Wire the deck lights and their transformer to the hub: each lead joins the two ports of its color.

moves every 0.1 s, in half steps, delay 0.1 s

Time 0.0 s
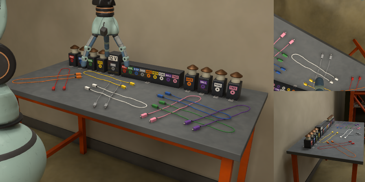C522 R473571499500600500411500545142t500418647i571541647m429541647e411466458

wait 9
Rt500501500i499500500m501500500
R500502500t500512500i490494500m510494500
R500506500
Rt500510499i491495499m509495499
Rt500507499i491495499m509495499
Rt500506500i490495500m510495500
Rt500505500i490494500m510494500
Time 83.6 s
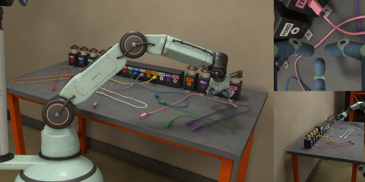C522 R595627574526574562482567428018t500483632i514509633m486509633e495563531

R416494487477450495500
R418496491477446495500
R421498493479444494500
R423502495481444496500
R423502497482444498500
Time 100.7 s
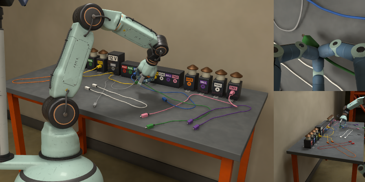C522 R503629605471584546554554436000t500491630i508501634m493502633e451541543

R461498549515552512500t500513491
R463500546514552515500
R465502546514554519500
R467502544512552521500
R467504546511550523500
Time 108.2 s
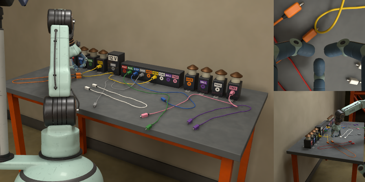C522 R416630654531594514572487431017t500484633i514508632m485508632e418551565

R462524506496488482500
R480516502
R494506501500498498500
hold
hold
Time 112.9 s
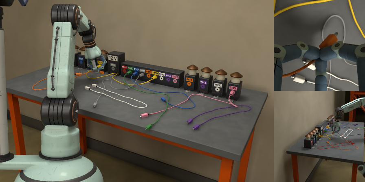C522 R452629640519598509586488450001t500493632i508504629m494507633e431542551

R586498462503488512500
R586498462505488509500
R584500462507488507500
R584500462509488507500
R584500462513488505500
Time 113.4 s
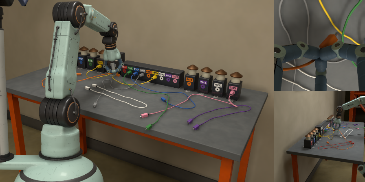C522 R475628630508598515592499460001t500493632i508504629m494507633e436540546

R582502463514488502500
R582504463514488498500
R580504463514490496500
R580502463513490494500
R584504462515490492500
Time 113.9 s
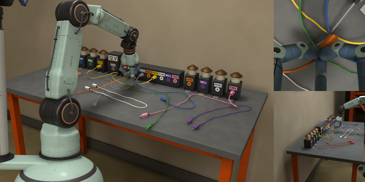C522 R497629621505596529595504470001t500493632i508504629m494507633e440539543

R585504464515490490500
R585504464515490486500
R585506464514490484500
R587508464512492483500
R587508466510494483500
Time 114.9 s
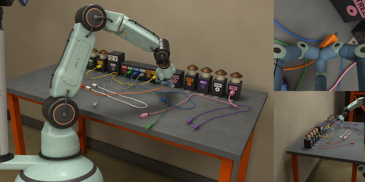C522 R546632604524583551597482484000t500493633i507504629m494507633e460545544

R576514493504496485500t500511492i491495493m515488486
R559512505503496490500t500513490i489494491m517487484
R542510513501498492500t500511492i491495493m515488486
R521506512t500508494i495497496m511490490
R507502505502500498500t500510493i493496494m514489488
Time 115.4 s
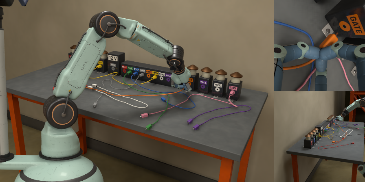C522 R562635605530579553595472486000t500493633i507504630m494507633e470550546

Rt500512492i491495493m516487486
Rt500508494i495497496m512490490
Rt500509494
R499498506500504500500i494497496
R499496512500506500500
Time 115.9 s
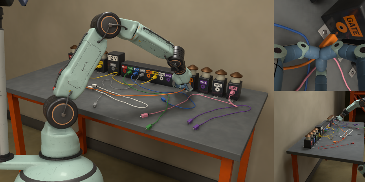C522 R563635605531578554595472486000t500493633i507504630m494507634e469550546

R504498514
R505500511498502500500
R505500509
R505500509
R507500511
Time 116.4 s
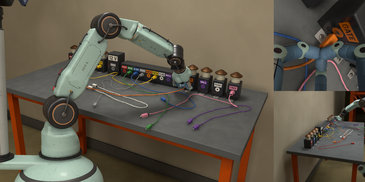C522 R564635608532579552595472483000t500493633i507504630m494507634e470551547

R508500515t500511492i492495493m514488487
R508500515t500512491i490494492m516487485
R508502515t500514489i488493489m518486482
R508502513t500515488i486492488m520485480
R510500517t500517486i485491486m522484478
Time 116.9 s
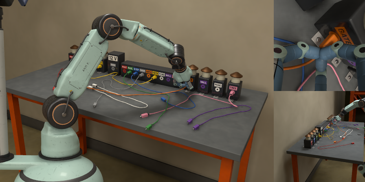C522 R565635610532579552595472483000t500493633i507504630m494507634e471552548

R510500517502500500500i484491485m523484477
R508500515
R505500509
R500500504
R498500502
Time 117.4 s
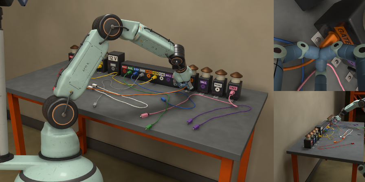C522 R565635610532579553595473483000t500493633i507504630m494507634e471552548

R498500500
Rt500518485m523483476
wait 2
Rt500515486i486492486m521485478
R500500500t500506493i494496494m510491489
Rt500494498i504502500m497499496
Rt500490499i507504502m492502498
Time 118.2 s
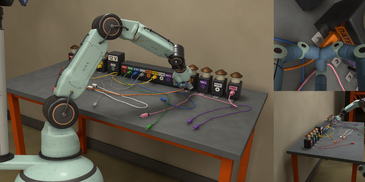C522 R565635609532579553595472483000t500493633i507504630m494507634e471552548

R498498498t500490500m490502499
Rt500494501m493502501
Rt500499500m497501501
R500502500
hold
R500502500
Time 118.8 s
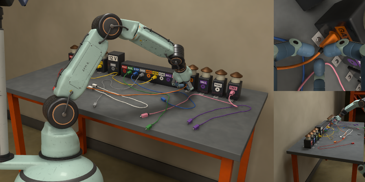C522 R564635609532579553595472483017t500483632i514508632m485508633e471552548

hold
Ri501501501
R500502500
hold
R492492497
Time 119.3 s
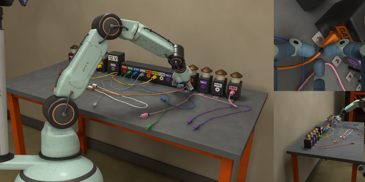C522 R564635609532578553595472483017t500484632i514508632m485508633e471552548

R475478493i502501501
R451468493500504504500i501500500
R427470498503510510500
R410476506504514516500i499500500
R399484513502516520500
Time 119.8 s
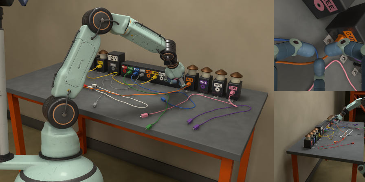C522 R549629608531579552595479477018t500484632i515508633m485508633e458544545

R392488520502518522500
R390492522505520524500
R394494524505520526500
R396496526505522526500
R400496527503522524500
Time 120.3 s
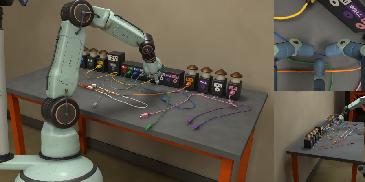C522 R520627614523583550591500458017t500484632i514509633m485508633e440538540

R402498527503522526500
R401500529505522526500
R405500529505522526500
R405500529503522524500
R407500531503522524500
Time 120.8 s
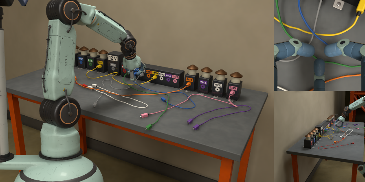C522 R493627621515586549578520440017t500484632i514509633m485508633e431535534

R405500531503524526500
R407502531503522526500
R405504531503520524500
R403502533503520524500
R401502533501520524500
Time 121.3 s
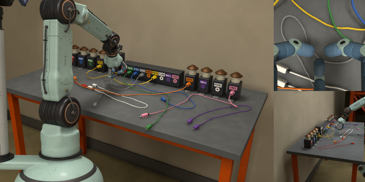C522 R467627629506587548558537427017t500484632i514509633m485508633e428534530

R401504533501518524500
R399506535501518524500
R397506536498516522500
R397506536498512522500
R393508536498512522500
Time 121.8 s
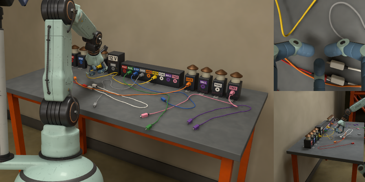C522 R439629638496588547537545419017t500484632i514509633m485508633e428535533

R399510533498508520500
R409512530498504516500
R424514525497502512500
R444518518497502508500
R465516512497500506500
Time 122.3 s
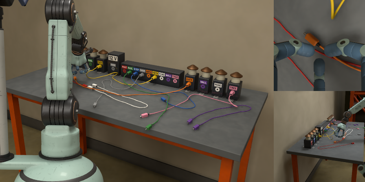C522 R417632645487588545527547416017t500484632i514509633m485508633e428537541

R487508506
R498502500
hold
R500500500
hold
hold
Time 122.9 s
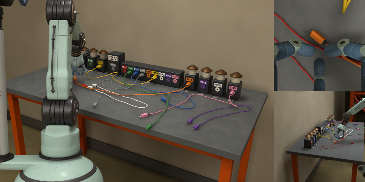C522 R415633646485588544527547416017t500484632i514509633m485508633e428538542

R500498502
hold
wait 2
R496504517t500494501i505503500m495503500
R490510535
R485516548t500495500
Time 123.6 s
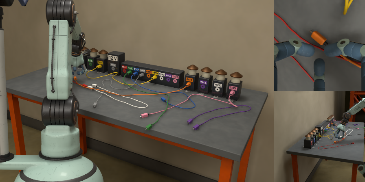C522 R415633648485588544527547416023t500480633i516510633m483510633e427539546

R484520550502500498500i502501500
R487524544
R491526531
R496528519
R497526508
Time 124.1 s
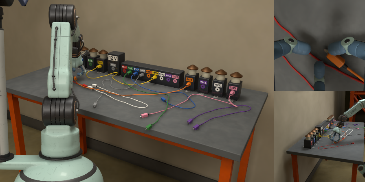C522 R411639659486588545527547416029t500477632i519511633m480511633e426545556

R498522502
R500516496
R504508485
R509506475m500501501
R511504469m500503501
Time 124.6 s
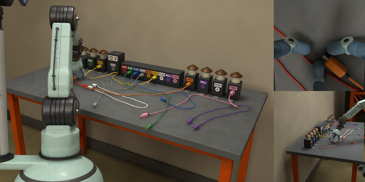C522 R411643658486588545527547416027t500477632i519509632m480509632e426544555

R510504467i501503501
R510504467m500505502
R510504467t500505500i496500501m504501501
R512504462i496499501m504500501
R514504462t500505500i497499501m504500501
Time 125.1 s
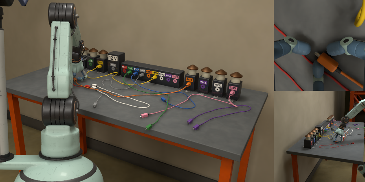C522 R414643650486588545527547416023t500480632i517509632m483508632e427541549

R508504479t500502499i498499499m503501499
R500504498t500503498i496498498m505500498
R498504504
Rt500503499i496498498m504499499
Rt500503499i495498497m505498498
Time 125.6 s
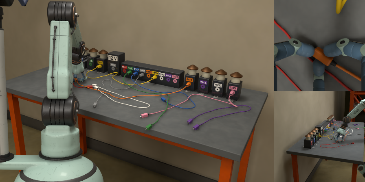C522 R415644647486588545527547416016t500484631i514507632m486507631e427540547

Rt500503499i494497497m506498498
R502504500500498500500t500504498i493497496m507497497
R507504491498492500500
R512504483498486500500t500505497i492497495m509496495
R513504476500484500500t500505498i493497496m508498496
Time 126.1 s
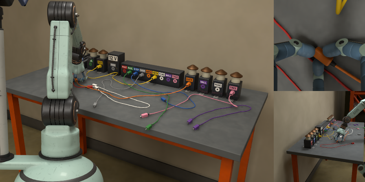C522 R416643646484588544530547417015t500484631i513506631m485506632e428540547

R513504474500484500500t500504499i494498497m507499497
R508508483t500503499i495499497m506499497
R503512494t500502500i496499498m505500498
Rm506500498
Rt500505498i493498496m509498496
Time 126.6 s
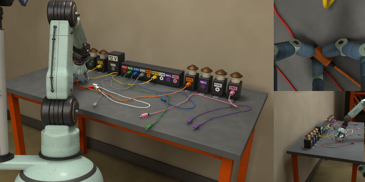C522 R418644642480588543537548420015t500484631i513506631m485505632e429539545

R502510498t500506498i492497496m510498495
R502504498
R502496498i492497495
R502488498
R500480498t500505498i491497495
R500474500m510497495
R500470500m510497494
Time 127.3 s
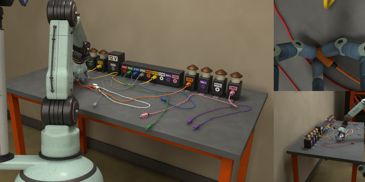C522 R418641642480588543537547420011t500488630i513505632m486505632e428538543

R500468500
R500470500
R500480500
hold
hold
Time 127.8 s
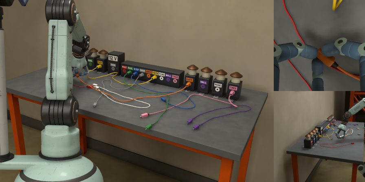C522 R418634642480588543537547420011t500488630i514505632m486505632e428537540

hold
Rt500501499i495499497m505499497
Rt500500499i499500500m501500500
Rt500498500i502501500m498501500
hold
hold
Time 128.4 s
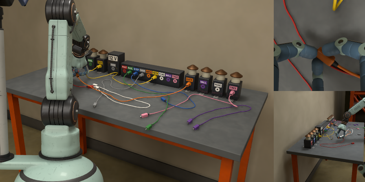C522 R418634642480588543537547420014t500487630i515505632m485505632e428537540

Rt500499500m500501500
Rt500498501i499501500m501501500
Ri499502500m501502500
Rt500498502
R502488498502500500500
R509466489506498499500
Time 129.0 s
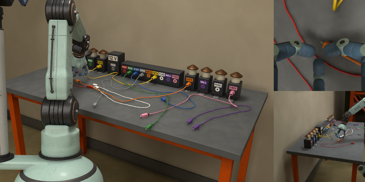C522 R418633641480588543537547420016t500484632i514508632m485507632e428537539

R520450484504492500500
R534446484500482498500m500501500
R547454493496474498500
R554466498496470500500
R554478500496476502500
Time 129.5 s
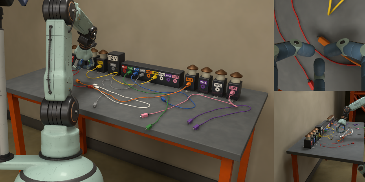C522 R428621638473588539551547428016t500484633i514508632m486508632e429536535

R550484500498486500500
R536490502
R516496500500498500500
hold
hold
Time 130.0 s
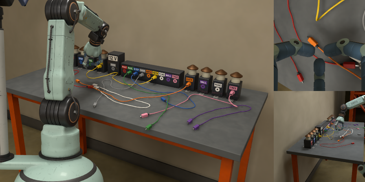C522 R435618639470588537556547432016t500484633i514508632m486508632e430536538

R488510497500502500500
R475522495
R467530492500504500500
R463536492500506500500
R461544494500506500500
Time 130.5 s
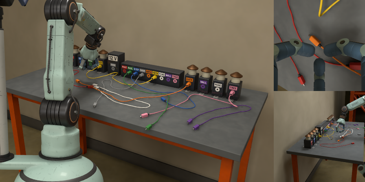C522 R429624637471588537554547430016t500484633i514508632m486508632e429536536

R463550496500506500500
R472550497
R480548498500504500500
R486542500
R492536501
